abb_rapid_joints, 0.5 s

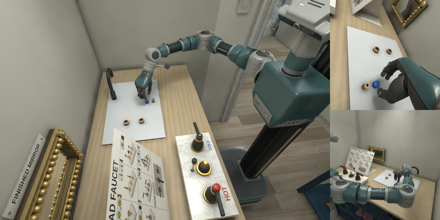R joints 86 63 -87 85 109 -56 -35, 597 -269 64, 1 2 -100, 63 77 2, 29, tips 15 25 124, 24 69 125, 6 69 125, -10 40 66, -21 39 60. Torso joints 577. Base. Camera 566 456 717, -7 -67 -74, -99 12 -2
MoveAbsJ [85.5,62.9,-86.6,84.7,108.8,-56.5,-35.4], vmax, fine, tool0;
g_MoveTo 28.8;
Set_thumb [15.0,25.0,124.3];
Set_index [24.1,68.9,124.9];
Set_middle [6.2,68.7,124.9];
Set_ring [-9.6,40.3,66.1];
Set_little [-21.5,38.6,59.6];
Set_torso [576.8];
Set_base [0.0,0.0,0.0];

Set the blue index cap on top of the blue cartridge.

MoveAbsJ [84.4,62.8,-86.7,84.9,108.2,-55.2,-35.6], vmax, fine, tool0;
g_MoveTo 29.0;
Set_thumb [15.2,24.3,124.3];
Set_index [24.2,68.9,124.9];
Set_middle [6.2,68.8,124.9];
Set_ring [-9.6,40.5,65.8];
Set_little [-21.0,39.4,60.0];
Set_base [0.0,0.1,0.0];
